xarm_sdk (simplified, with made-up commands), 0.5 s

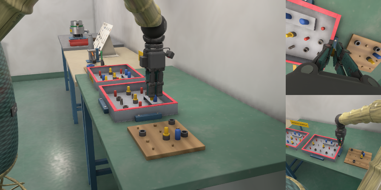R 668 64 105, 0 0 -100, 16 -99 0, 11. Camera 480 -945 428, 14 94 -31, 99 -15 -2
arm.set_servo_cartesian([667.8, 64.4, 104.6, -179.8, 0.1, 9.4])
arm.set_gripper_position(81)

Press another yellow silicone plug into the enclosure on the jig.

arm.set_servo_cartesian([649.7, 116.7, 66.4, -179.7, 0.2, 8.5])
arm.set_gripper_position(58)
